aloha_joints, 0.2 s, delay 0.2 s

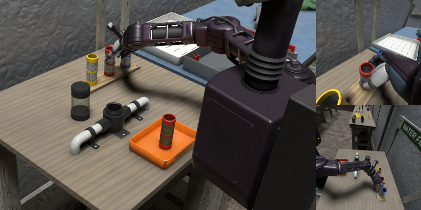R joints 88 29 -106 63 45 -51 129, 729 -197 89, 51 32 -80, 53 -85 0, 43, tips 13 13 104, 17 68 105, 3 69 105, -11 70 102, -22 68 93. Torso joints 604. Camera -293 624 765, 57 -61 -55, -67 -73 11
[1.528, 0.510, -1.846, 1.097, 0.777, -0.895, 2.258, 0.53, 0.013, 0.013, 0.104, 0.017, 0.068, 0.105, 0.003, 0.069, 0.105, -0.011, 0.070, 0.102, -0.022, 0.068, 0.093, 0.604]

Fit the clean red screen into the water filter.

[1.531, 0.513, -1.845, 1.106, 0.776, -0.901, 2.260, 0.59, 0.012, 0.009, 0.104, 0.017, 0.069, 0.105, 0.003, 0.070, 0.105, -0.011, 0.070, 0.102, -0.023, 0.072, 0.092, 0.604]
